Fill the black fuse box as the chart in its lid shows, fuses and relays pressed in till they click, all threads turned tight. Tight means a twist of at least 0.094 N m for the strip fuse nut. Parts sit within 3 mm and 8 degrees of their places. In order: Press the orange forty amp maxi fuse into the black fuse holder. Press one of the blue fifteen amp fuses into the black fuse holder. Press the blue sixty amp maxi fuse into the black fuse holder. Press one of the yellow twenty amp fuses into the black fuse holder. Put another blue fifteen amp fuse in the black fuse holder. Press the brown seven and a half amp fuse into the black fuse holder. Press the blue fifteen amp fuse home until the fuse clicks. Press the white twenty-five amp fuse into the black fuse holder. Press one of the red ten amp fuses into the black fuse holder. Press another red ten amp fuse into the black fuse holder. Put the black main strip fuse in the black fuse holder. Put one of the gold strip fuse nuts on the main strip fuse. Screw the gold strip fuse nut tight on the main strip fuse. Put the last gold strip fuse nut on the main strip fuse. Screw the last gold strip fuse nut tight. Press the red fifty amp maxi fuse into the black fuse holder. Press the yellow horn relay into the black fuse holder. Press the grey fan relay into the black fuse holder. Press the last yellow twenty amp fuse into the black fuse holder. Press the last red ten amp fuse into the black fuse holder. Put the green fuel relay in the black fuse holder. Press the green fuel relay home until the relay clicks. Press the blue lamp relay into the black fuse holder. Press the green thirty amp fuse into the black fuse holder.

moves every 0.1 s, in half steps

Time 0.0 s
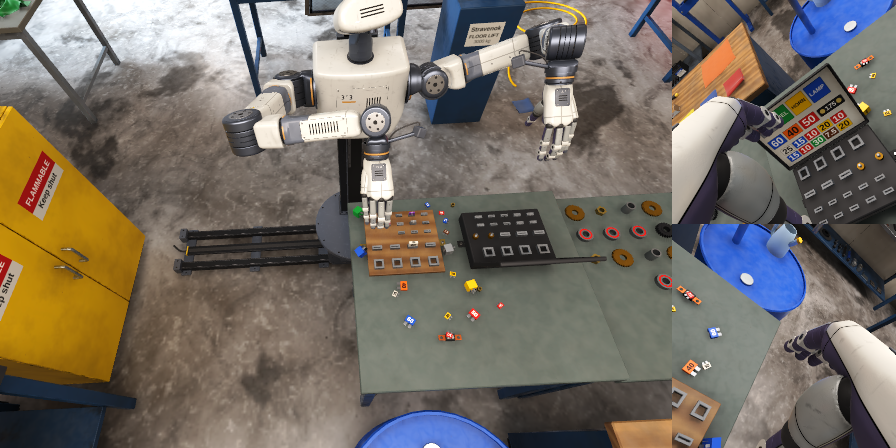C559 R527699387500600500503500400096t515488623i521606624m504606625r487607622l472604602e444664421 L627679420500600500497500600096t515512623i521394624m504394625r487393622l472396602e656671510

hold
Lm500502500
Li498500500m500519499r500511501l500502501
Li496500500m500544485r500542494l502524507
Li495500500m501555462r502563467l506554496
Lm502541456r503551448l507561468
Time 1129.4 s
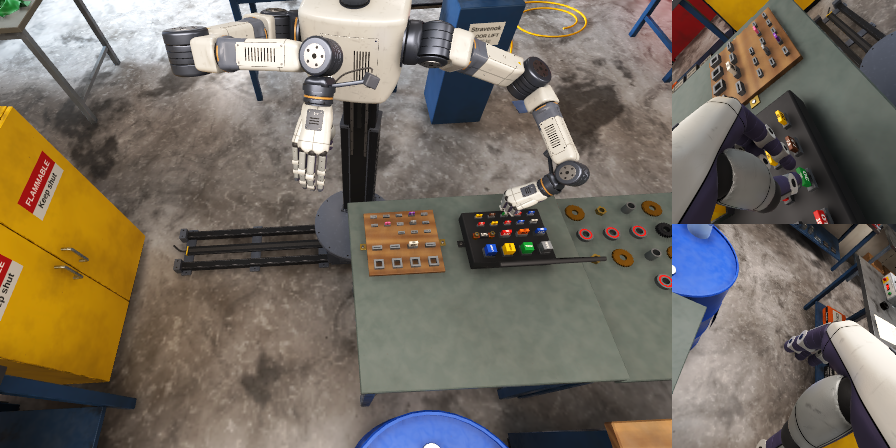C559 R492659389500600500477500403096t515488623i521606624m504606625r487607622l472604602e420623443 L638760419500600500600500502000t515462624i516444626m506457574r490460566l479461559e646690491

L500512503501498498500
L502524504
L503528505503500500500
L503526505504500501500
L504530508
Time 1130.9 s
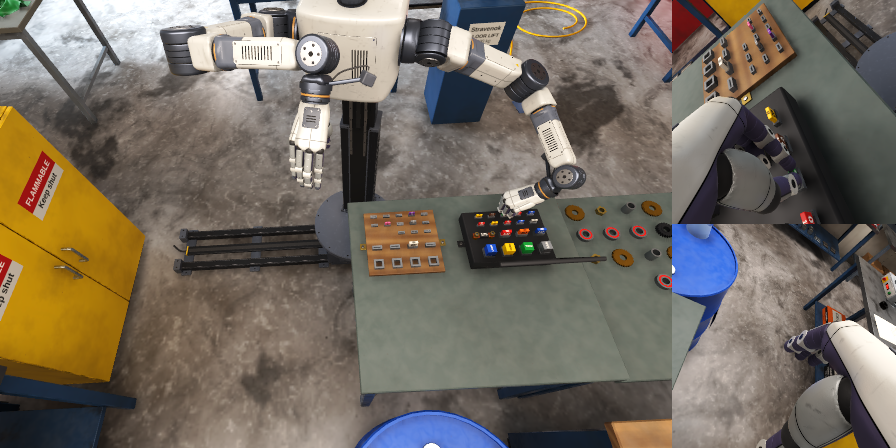C559 R491658390501600500477500403096t515488623i521606624m504606625r487607622l472604602e420623443 L638764420500600503600500503000t515463624i516445625m506457574r490460566l479461559e645691488

L508540506
hold
Li499496501
L508538506
L504522498498500499500
L501504490494500501500e502496507
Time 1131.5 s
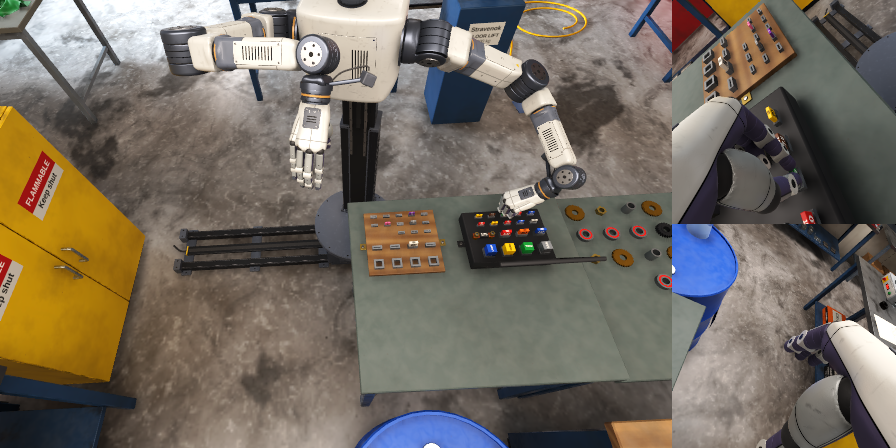C559 R491658390500600500477500403096t515488623i521606624m504606625r487607622l472604602e420623443 L638764420501600502600499503000t515462624i516445625m506457574r490460566l479461559e645691488

L501484490i499496501
L501466493i499496501
L498468499i500500499
Li500502499
hold
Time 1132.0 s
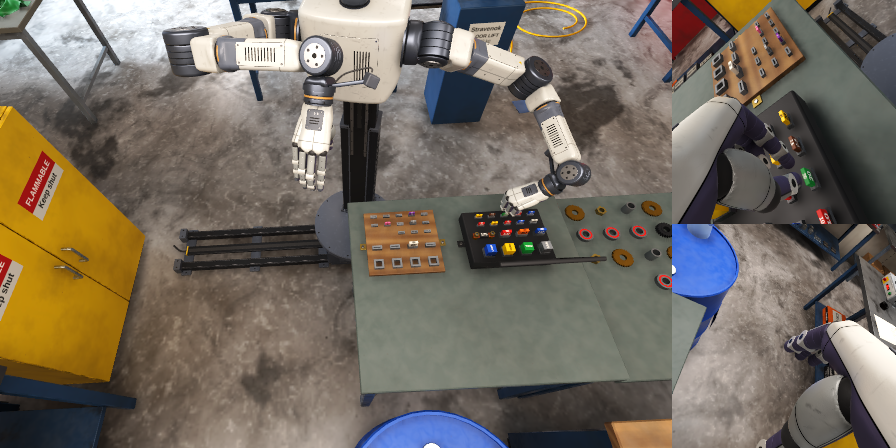C559 R492658389500600500477500403096t515488623i521606624m504606625r487607622l472604602e420623443 L638759418500600500600500503000t515462624i516443625m506457574r490460566l479461559e646689490

Li500501500
hold
hold
L500502500
L500502500
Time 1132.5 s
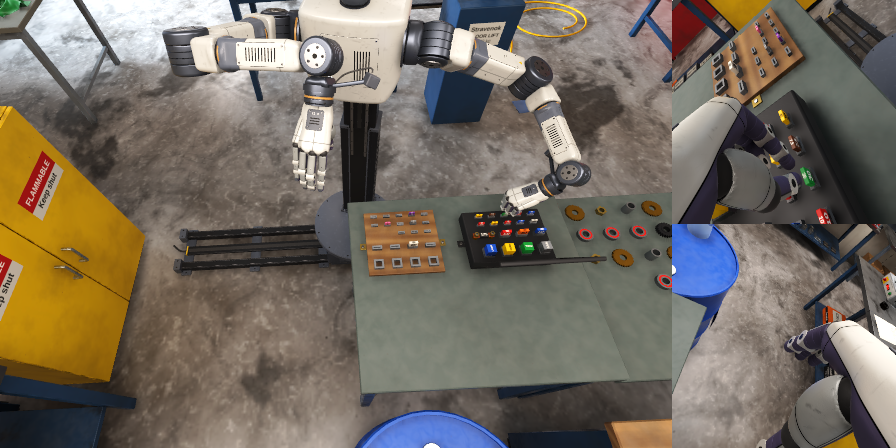C559 R492658389500600500477500403096t515488623i521606624m504606625r487607622l472604602e420623443 L639759418500600501600500503000t515462625i516444625m506457574r490460566l479461559e646689490

hold
hold
hold
L502516501498500499500
L500530503
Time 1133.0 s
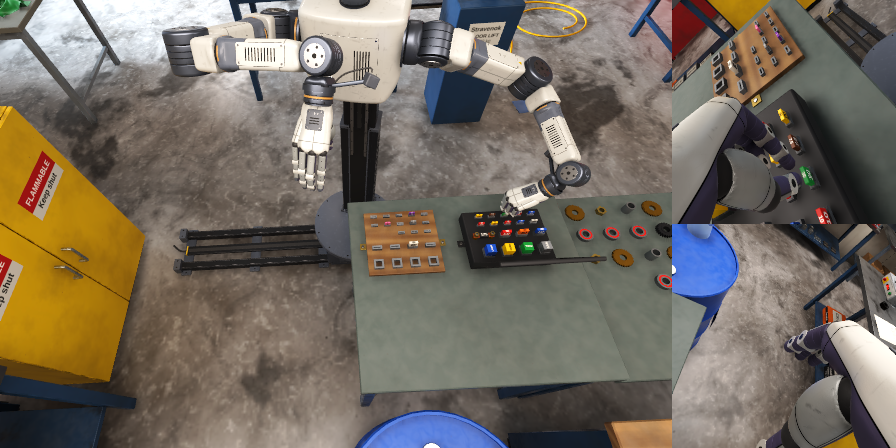C559 R492659389500600500477500403096t515488623i521606624m504606625r487607622l472604602e420623443 L639760418500600500600500503000t515462625i516444625m506457574r490460566l479461559e646689490

L501534506500500500500
L503532505503500500500
L503530505506500499500
L506540508506500499500
L509540508506500499500i500499501
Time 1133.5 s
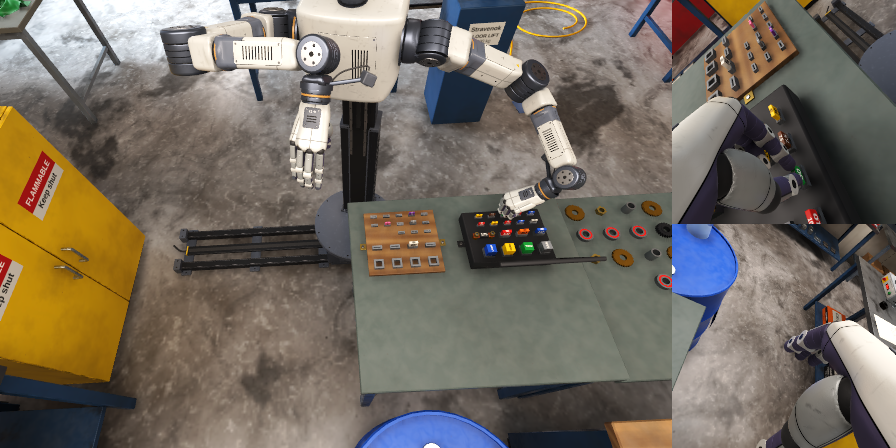C559 R491658390500600500477500403096t515488623i521606624m504606625r487607622l472604602e420623443 L638764419500600501600500503000t515463625i516445625m506457574r490460566l479461559e645691488

L509540508t500498500
Lt500493498i500503499m500500499r500500499l500500499
Lt501489496i501507497m500500497r500500497l501500497
L509538508t501490497i501506498
L506522505500500500500t501490497i501508498m500500497r500500497l501499497
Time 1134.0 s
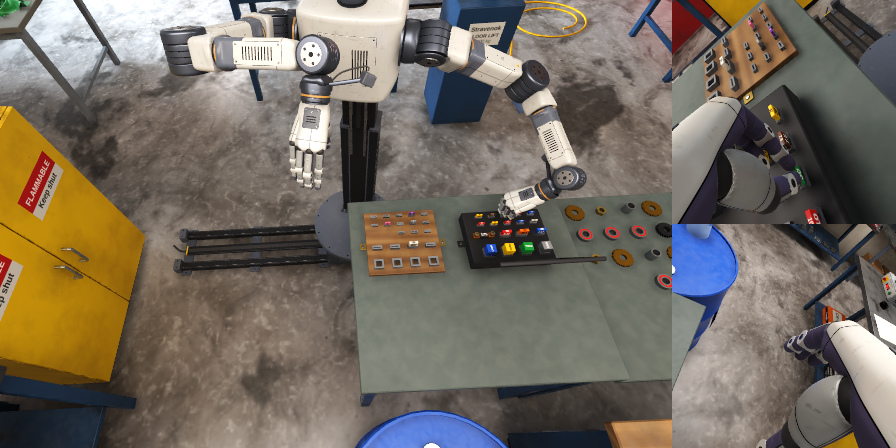C559 R491658390500600500477500403096t515488623i521606624m504606625r487607622l472604602e420623443 L638764419500600502600500503000t515462624i516445624m506456572r490460563l479461557e645691487

L503504503497500500500t501487496i502511496m500500497r500500497l501500498
L503484500497500500500m500500497l500500498e506488515
L503468500t501489496i501509496m500500497r500500497l500500498e508482512
L500470500t501495498i501505498m500500497l500500498e505484509
L496486502t500505501i499497501m500500506r500500505l500500504
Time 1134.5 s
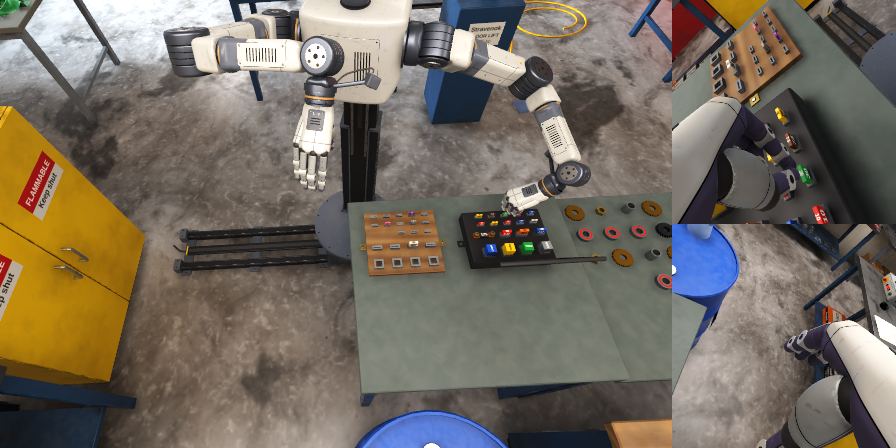C559 R493658389500600500477500403096t515488623i521606624m504606625r487607622l472604602e421623443 L639760419500600500600500503000t515458623i517447624m506456568r490460559l479460554e646689490

hold
hold
L501498508493496499500t500508501i499492501l500500502
L499492520484490494500t500519500i499481500r500500501
L498486537474484491500t500520500i499480500
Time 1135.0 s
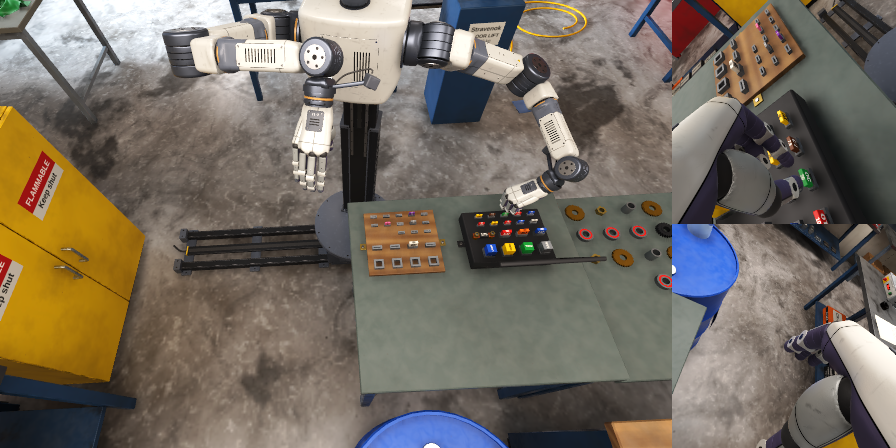C559 R492659388500600500477500403096t515488623i521606624m504606625r487607622l472604602e420623443 L639759420502600495600498506007t515469624i515437626m506456575r490460565l478461559e645690496

L496478549464480491500e453540625
L496476554458476491500e422564638
L498476556455474491500e394578630
L498480553457476493500e387564614
L497482547460478495500
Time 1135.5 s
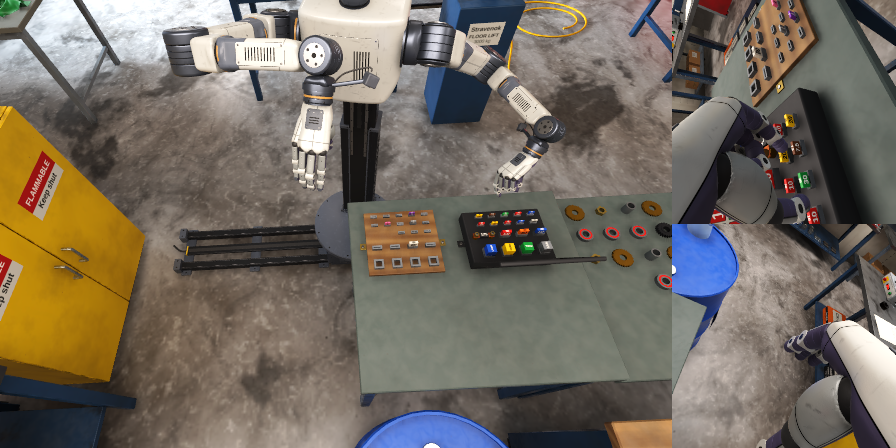C559 R492658389500600500477500403096t515488623i521606624m504606625r487607622l472604602e420623443 L638752432515590460596496528028t515483624i515423625m506456575r490460566l478461559e623705529

L498486537469484497500
L498492527478490498500
L500496513488494498500
hold
hold
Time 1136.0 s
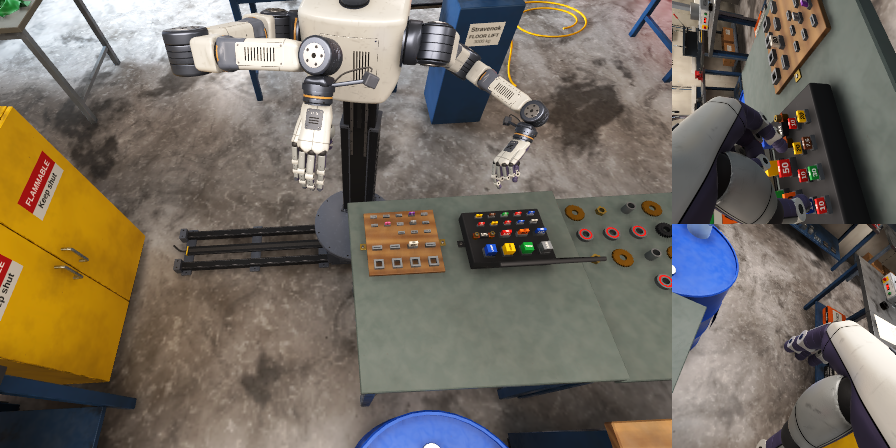C559 R492658389500600500477500403096t515488623i521606624m504606625r487607622l472604602e420623443 L638749438522582447593499538029t515483624i515423625m506456575r490460566l478461559e610708539

hold
hold
hold
L497500500
L497500500
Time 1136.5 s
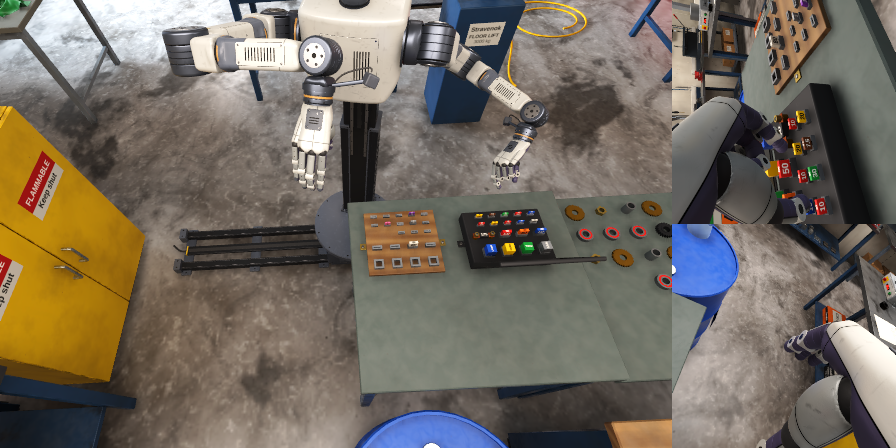C559 R492658389500600500477500403096t515488623i521606624m504606625r487607622l472604602e420623443 L638749438522582447593500538029t515483624i515423625m506456575r490460566l478461559e610708539

hold
hold
hold
hold
hold
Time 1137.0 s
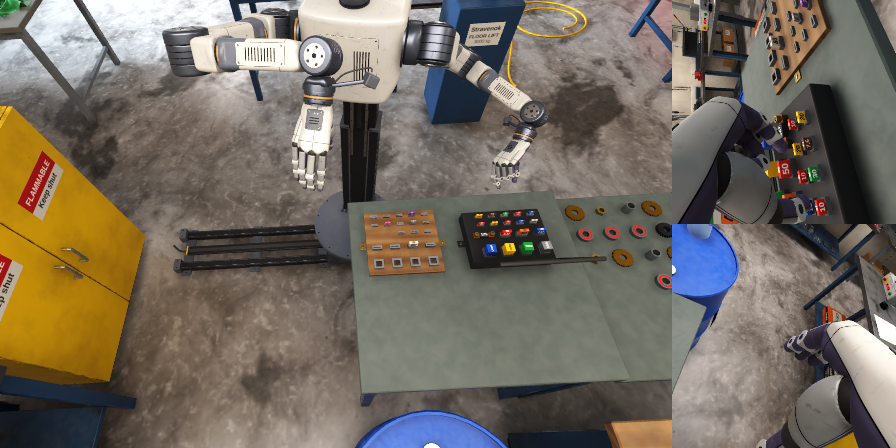C559 R492659389500600500477500403096t515488623i521606624m504606625r487607622l472604602e420623443 L638749438522582447593500538029t515483624i515423625m506456575r490460566l478461559e610708539

hold
hold
hold
hold
hold
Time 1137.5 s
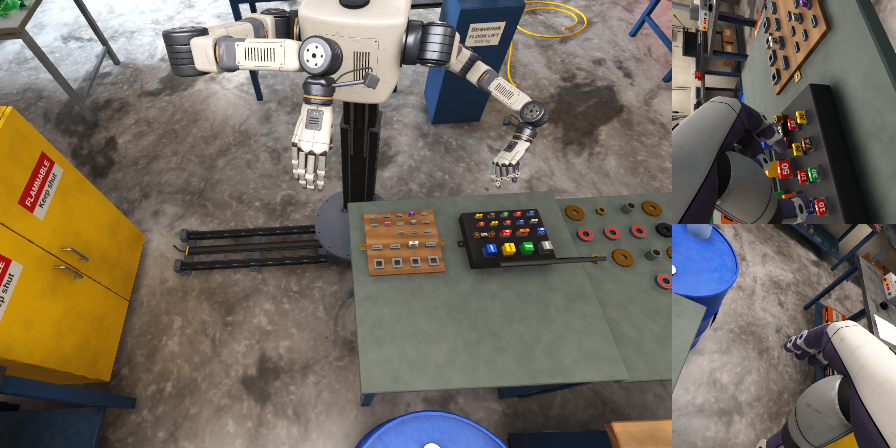C559 R492659389500600500477500403096t515488623i521606624m504606625r487607622l472604602e420623443 L638749438522582447593500538029t515483624i515423625m506456575r490460566l478461559e610708539

done
